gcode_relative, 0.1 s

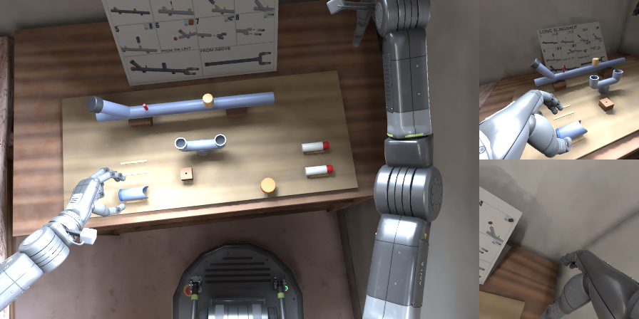R 740 -273 276, 5 -1 -100, 99 -11 5, 96, tips 15 -12 123, 21 106 124, 4 106 125, -13 107 122, -28 104 102. L 387 287 82, 15 -49 -86, -99 -9 -12, 54, tips 15 -12 124, 24 -81 125, 7 -81 125, -10 -40 66, -21 -39 60. Base. Camera 267 -2 1019, 21 -1 -98, -2 -100 1

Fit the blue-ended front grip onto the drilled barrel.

T2 G91 G1 X0.5 Y-0.9 Z-4.1 A0.2 B0.0 C0.0 S53.9
